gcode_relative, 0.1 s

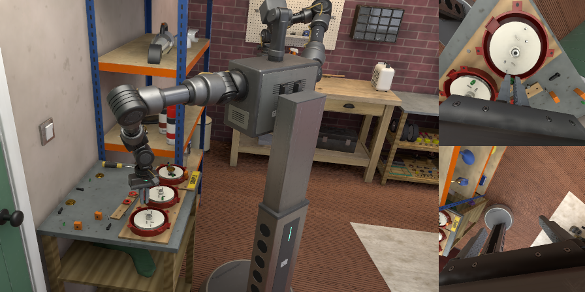R 411 -343 452, 0 0 -100, 0 -100 0, 110. L 176 527 96, 0 0 -100, 21 98 0, 9. Base. Camera -910 1109 949, 67 -60 -44, -63 -77 7

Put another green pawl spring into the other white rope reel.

T2 G91 G1 X-0.1 Y-1.2 Z-0.4 A0.0 B0.0 C-0.4 S6.0
